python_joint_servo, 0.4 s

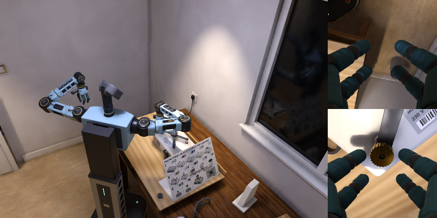R joints 96 71 -103 126 87 -83 -128, 383 -254 232, 0 0 -100, -100 -5 0, 38, tips 18 -27 131, 19 27 131, -19 26 131, -19 -26 131. L joints 116 92 -89 125 -75 113 96, 330 372 399, 0 0 -100, 49 87 0, 28, tips 19 22 131, 19 -22 131, -19 -21 131, -19 21 131. Torso joints 760. Base. Camera -1129 -682 1607, 77 20 -60, 27 -96 3
right.servo_j([1.667, 1.234, -1.796, 2.199, 1.519, -1.445, -2.231])
right.gripper.move(0.038)
right.move_thumb(0.018, -0.027, 0.131)
right.move_index(0.019, 0.027, 0.131)
right.move_middle(-0.019, 0.026, 0.131)
right.move_ring(-0.019, -0.026, 0.131)
left.servo_j([2.029, 1.608, -1.556, 2.176, -1.304, 1.964, 1.675])
left.gripper.move(0.028)
left.move_thumb(0.019, 0.022, 0.131)
left.move_index(0.019, -0.022, 0.131)
left.move_middle(-0.019, -0.021, 0.131)
left.move_ring(-0.019, 0.021, 0.131)
torso.move(0.760)
base.move(0.000, 0.000, 0.000)

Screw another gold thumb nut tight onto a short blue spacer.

right.servo_j([1.702, 1.270, -1.835, 2.241, 1.514, -1.440, -2.869])
right.move_ring(-0.019, -0.026, 0.130)
left.move_middle(-0.019, -0.022, 0.131)
left.move_ring(-0.019, 0.021, 0.130)
